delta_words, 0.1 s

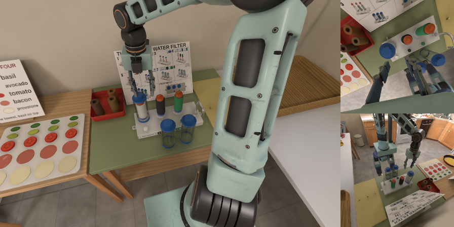R -109 452 475, 0 100 0, 100 0 5, 53. Base. Head -15 52. Camera 714, 0 78 62, 100 0 0

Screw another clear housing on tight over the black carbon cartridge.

R right 12 near 11 ccw 25 B500500500 E500500
